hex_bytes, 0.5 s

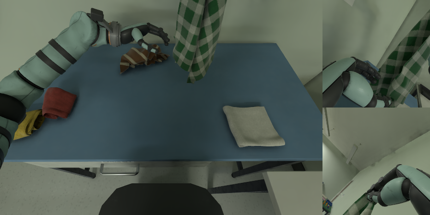R 95 -53 351, -91 42 0, -42 -91 0, 0, tips 14 36 104, 18 42 105, 4 32 102. L -2 265 365, 79 24 -57, -59 2 -81, 38, tips 12 -14 105, 18 -64 105, 4 -64 105. Base. Head 0 48. Camera 1298, 0 86 52, 100 0 0

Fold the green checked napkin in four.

800800800800800800FFF8008008008008008008008008008247F581B8318A47B187A800800800800800800800800800800800800800800
